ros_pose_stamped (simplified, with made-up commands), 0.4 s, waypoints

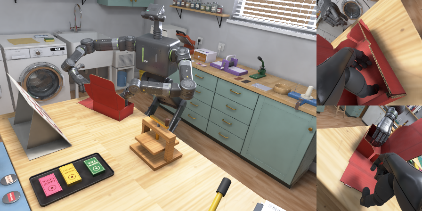R 484 -235 828, -1 21 -98, -2 98 21, 30, tips 16 17 108, 16 78 112, 7 44 74, -10 40 66, -21 39 60. L 468 40 798, 11 0 -99, -2 100 0, 52, tips 15 -13 124, 21 -80 125, 4 -80 125, -13 -81 121, -28 -83 109. Base. Camera 1471 888 1522, -77 -44 -46, -53 84 10
right_pose: {position: {x: 0.4845, y: -0.2349, z: 0.8280}, orientation: {x: 0.008, y: -0.994, z: -0.106, w: 0.002}}
right_gripper: {position: 0.0296}
right_thumb: {thumb_x: 0.0161, thumb_y: 0.0166, thumb_z: 0.1080}
right_index: {index_x: 0.0158, index_y: 0.0784, index_z: 0.1122}
right_middle: {middle_x: 0.0065, middle_y: 0.0438, middle_z: 0.0742}
right_ring: {ring_x: -0.0103, ring_y: 0.0399, ring_z: 0.0663}
right_little: {little_x: -0.0212, little_y: 0.0393, little_z: 0.0597}
left_pose: {position: {x: 0.4682, y: 0.0403, z: 0.7983}, orientation: {x: -0.010, y: 0.998, z: -0.001, w: 0.055}}
left_gripper: {position: 0.0518}
left_thumb: {thumb_x: 0.0151, thumb_y: -0.0133, thumb_z: 0.1242}
left_index: {index_x: 0.0211, index_y: -0.0801, index_z: 0.1255}
left_middle: {middle_x: 0.0041, middle_y: -0.0800, middle_z: 0.1249}
left_ring: {ring_x: -0.0126, ring_y: -0.0808, ring_z: 0.1215}
left_little: {little_x: -0.0276, little_y: -0.0831, little_z: 0.1091}
base: {forward: 0.0000, left: 0.0000, turn_left: 0.000}

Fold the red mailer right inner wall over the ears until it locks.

right_pose: {position: {x: 0.4855, y: -0.2348, z: 0.8150}, orientation: {x: 0.008, y: -0.994, z: -0.106, w: 0.003}}
right_gripper: {position: 0.0251}
right_thumb: {thumb_x: 0.0160, thumb_y: 0.0157, thumb_z: 0.1066}
right_index: {index_x: 0.0154, index_y: 0.0787, index_z: 0.1076}
right_middle: {middle_x: 0.0066, middle_y: 0.0438, middle_z: 0.0745}
right_ring: {ring_x: -0.0103, ring_y: 0.0399, ring_z: 0.0664}
right_little: {little_x: -0.0215, little_y: 0.0392, little_z: 0.0601}
left_pose: {position: {x: 0.4668, y: 0.0416, z: 0.7865}, orientation: {x: -0.007, y: 0.999, z: 0.013, w: 0.052}}
left_gripper: {position: 0.0571}
left_thumb: {thumb_x: 0.0152, thumb_y: -0.0137, thumb_z: 0.1242}
left_index: {index_x: 0.0219, index_y: -0.0910, index_z: 0.1253}
left_middle: {middle_x: 0.0041, middle_y: -0.0802, middle_z: 0.1246}
left_ring: {ring_x: -0.0127, ring_y: -0.0807, ring_z: 0.1215}
base: {forward: 0.0008, left: 0.0000, turn_left: 0.000}
